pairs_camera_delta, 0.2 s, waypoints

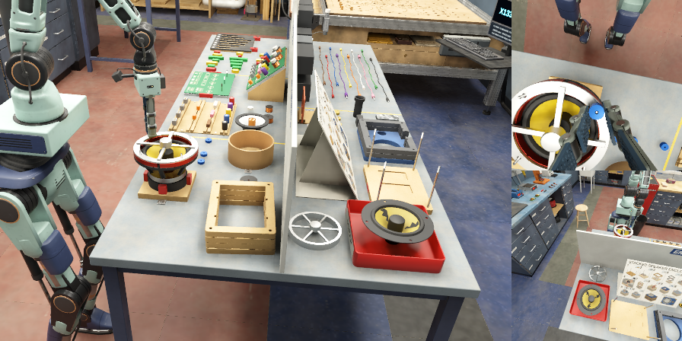R -321 -130 1441, -4 85 53, -38 -50 78, 23. Base. Camera 831, 4 -85 -53

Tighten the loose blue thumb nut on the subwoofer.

position x=+2 y=+0 z=+0 rotation rx=+0.3 ry=-0.4 rz=-0.5 grip=+9 | base forward=+0 left=+0 turn_left=+0.0
